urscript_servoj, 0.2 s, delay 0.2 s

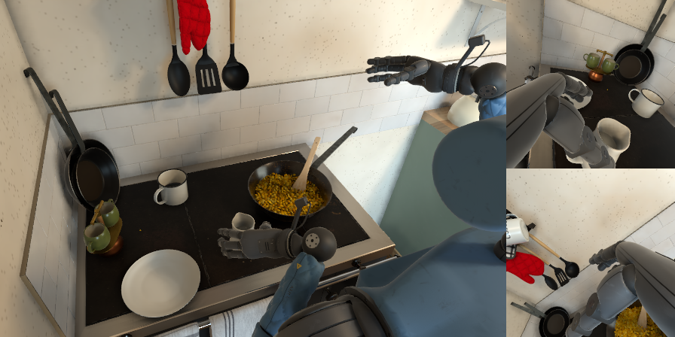R joints 65 40 -18 122 60 -75 109, 514 -152 491, 30 93 -20, 94 -33 -9, 96, tips 17 -13 122, 29 106 124, 6 107 125, -18 107 121. L joints 18 13 -43 131 -50 -115 123, 448 208 141, 82 1 -58, 1 -100 -1, 96, tips 17 13 122, 29 -105 124, 6 -107 125, -18 -107 121. Torso joints 388. Camera -94 414 803, 73 -30 -62, -36 -93 3
servoj([1.1391, 0.6916, -0.3128, 2.1366, 1.0387, -1.3122, 1.9003]) # right
rq_move(0) # right
set_thumb([0.017, -0.013, 0.122]) # right
set_index([0.029, 0.106, 0.124]) # right
set_middle([0.006, 0.107, 0.125]) # right
set_ring([-0.018, 0.107, 0.121]) # right
servoj([0.3107, 0.2249, -0.7492, 2.2838, -0.8644, -2.0055, 2.1449]) # left
rq_move(0) # left
set_thumb([0.017, 0.013, 0.122]) # left
set_index([0.029, -0.105, 0.124]) # left
set_middle([0.006, -0.107, 0.125]) # left
set_ring([-0.018, -0.107, 0.121]) # left
set_torso([0.388])

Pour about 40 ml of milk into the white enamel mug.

servoj([1.1422, 0.6908, -0.3135, 2.1358, 1.0390, -1.3139, 1.9010]) # right
servoj([0.2083, 0.2273, -0.7425, 2.1934, -0.9498, -1.7880, 2.3318]) # left
set_index([0.029, -0.106, 0.124]) # left
